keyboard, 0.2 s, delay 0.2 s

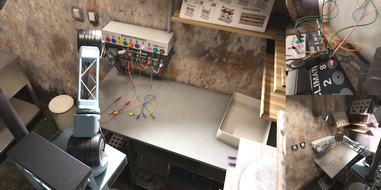R -102 1000 1304, 93 38 0, -37 92 14, 24, tips 0 -25 158, 30 125 157, 0 23 160, -30 125 157. Base. Camera 1239, -1 72 70, 100 2 0

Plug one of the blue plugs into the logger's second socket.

> a22 r4 s28 x1
